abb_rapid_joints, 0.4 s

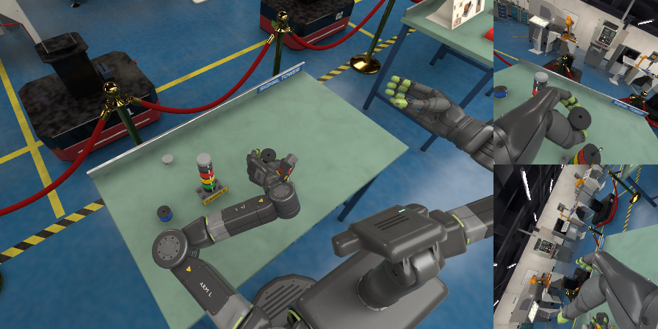R joints 49 115 27 133 -84 66 -20, 293 -269 563, 80 59 7, 59 -76 -27, 96, tips 15 -12 123, 21 106 124, 4 106 125, -13 107 122, -28 104 102. L joints 90 18 -73 124 29 -98 146, 467 -68 256, 47 -70 -53, -83 -56 0, 42, tips 15 -18 124, 24 -75 125, 6 -75 125, -10 -43 56, -22 -42 51. Torso joints 258. Base. Camera 78 272 970, 47 -31 -83, -54 -84 1
T_ROB_R: MoveAbsJ [49.4,115.4,27.0,132.6,-84.2,65.9,-20.0], vmax, fine, tool0;
T_ROB_R: g_MoveTo 96.0;
T_ROB_R: Set_thumb [14.9,-12.0,123.1];
T_ROB_R: Set_index [21.1,105.6,124.2];
T_ROB_R: Set_middle [3.9,106.3,125.3];
T_ROB_R: Set_ring [-12.5,106.7,121.6];
T_ROB_R: Set_little [-28.1,104.4,102.2];
T_ROB_L: MoveAbsJ [89.7,17.8,-73.4,124.1,29.2,-98.1,146.4], vmax, fine, tool0;
T_ROB_L: g_MoveTo 42.2;
T_ROB_L: Set_thumb [15.0,-17.9,124.2];
T_ROB_L: Set_index [24.1,-75.1,125.4];
T_ROB_L: Set_middle [6.3,-75.2,125.0];
T_ROB_L: Set_ring [-10.1,-42.8,56.2];
T_ROB_L: Set_little [-21.8,-42.2,51.0];
Set_torso [258.4];
Set_base [0.0,0.0,0.0];

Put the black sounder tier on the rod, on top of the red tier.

T_ROB_R: MoveAbsJ [49.3,115.6,27.1,132.6,-84.1,65.7,-19.9], vmax, fine, tool0;
T_ROB_L: MoveAbsJ [90.2,12.4,-74.1,121.2,28.0,-100.9,147.8], vmax, fine, tool0;
T_ROB_L: g_MoveTo 27.5;
T_ROB_L: Set_thumb [17.0,-43.8,118.1];
T_ROB_L: Set_index [23.1,-64.0,123.4];
T_ROB_L: Set_middle [6.1,-62.7,121.7];
T_ROB_L: Set_ring [-10.6,-42.4,55.6];
T_ROB_L: Set_little [-21.1,-41.5,51.2];
Set_base [0.0,0.1,0.0];
